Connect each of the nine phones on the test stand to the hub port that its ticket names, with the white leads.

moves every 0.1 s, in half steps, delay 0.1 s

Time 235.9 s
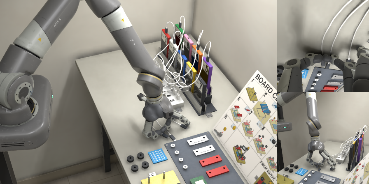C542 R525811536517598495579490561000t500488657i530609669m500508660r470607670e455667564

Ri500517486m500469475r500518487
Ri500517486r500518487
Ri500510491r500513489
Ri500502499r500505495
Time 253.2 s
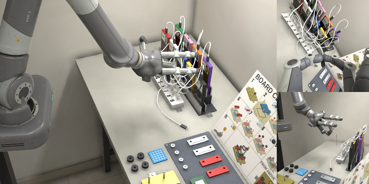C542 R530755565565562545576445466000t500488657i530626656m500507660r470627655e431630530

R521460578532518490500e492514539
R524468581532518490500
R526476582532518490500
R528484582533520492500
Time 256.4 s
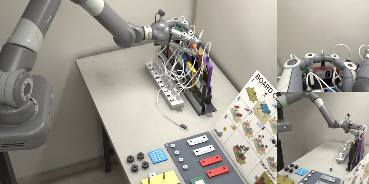C542 R557753628597507524524504403000t500488658i530626656m500507660r470627655e434673580

R492514494
R488520492e491510508
R488526492
R489530494
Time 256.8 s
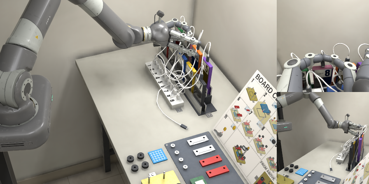C542 R556753628597506524524504403000t500488658i530626656m500507661r470627655e433674580

R492532494
R495528494
hold
hold
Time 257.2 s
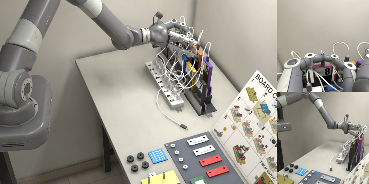C542 R555754627597505524524505403000t500488658i530626656m500507661r470627655e432675581

R499512496t500494500i500499501m500509499r500498502
R502498496t500490500m500514498
R502496496t500489500m500516498
R497492497t500492500i500499501m500511500
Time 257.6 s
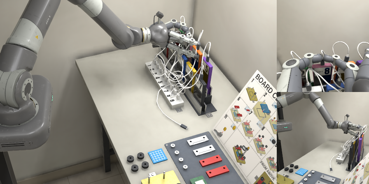C542 R555754627597507524524504403008t500483658i530625656m500514659r470625657e432673580

R489496494t500498500m500502501
R482500492t500501500m500497501
R488500495
R496500498
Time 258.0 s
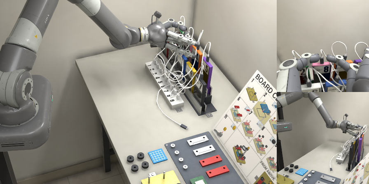C542 R552753626597507524524504403017t500479658i530625657m500519660r470625657e431672580

hold
hold
R478494488t500495500m500505500
R455492474499500501500t500487500m500513500
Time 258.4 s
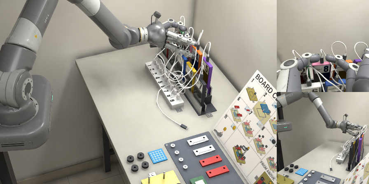C542 R552753626597507524524504403015t500480658i530625657m500518660r470625657e431671580

R438492459494498503500t500486500m500514500
R436494444488498505500
R444498440480496510500
R453502442474494516500
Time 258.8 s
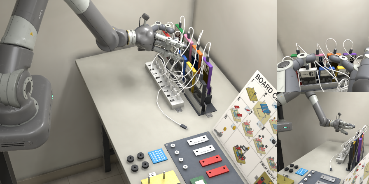C542 R538752616596512525526498403041t500467658i530625657m500531660r470625657e424662576

R462504443471492518500
R468504443469492520500
R472506442471492521500
R475508442471490521500
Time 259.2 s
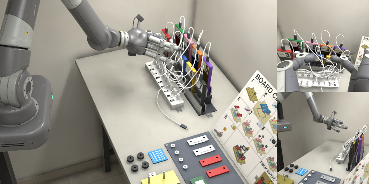C542 R530753603591531526533481408044t500465658i530625657m500532660r470625657e421649565

R480512442472490523500e497456446
R486516443472488523500e501462448
R490520441475486523500e510468448
R496522439475486523500e515472451
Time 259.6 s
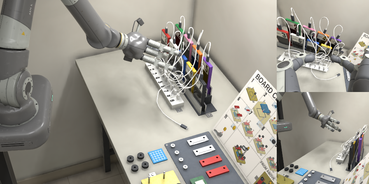C542 R525757590583550525545468417044t500465658i530625657m500532660r470625657e421639553

R500526441475486523500
R504530442476484524500
R509534444478484523500
R513536443478482523500
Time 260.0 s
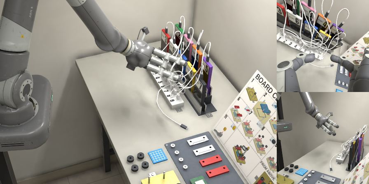C542 R525764577569568523560463430044t500465658i530625657m500532660r470625657e426634543

R514536444478482523500
R516538446478482523500
R518538451479480522500
R519536456481480520500
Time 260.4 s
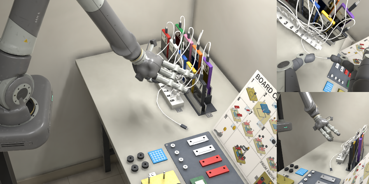C542 R528773565554582519576463446044t500465658i530625657m500532660r470625657e437633535

R521536457482482519500
R521538457479480519500
R520538460479478519500
R522538464481478520500
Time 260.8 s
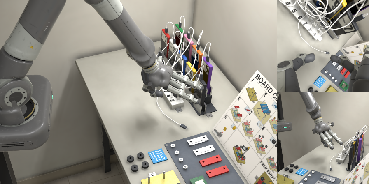C542 R532781555539591512588468465044t500465658i530625657m500532660r470625657e451637526

R522538467481478520500
R521536470479478519500
R521532476478476517500e548538494
R521530481478476517500e545540500
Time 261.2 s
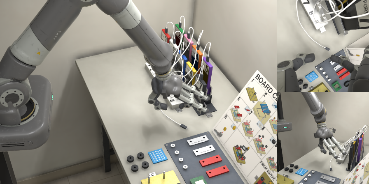C542 R537790548523597503596477485044t500465658i530625657m500532660r470625657e463644522

R519528485478478517500e539540511
R516524491479476516500e533540519
R516522497482480513500
R514520498488488508500
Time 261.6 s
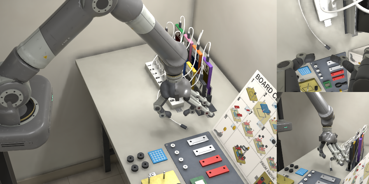C542 R541796545511599490599490506044t500465658i530625657m500532660r470625657e472653523

R508512500496494504500
R503502500499498501500
R500500500
hold
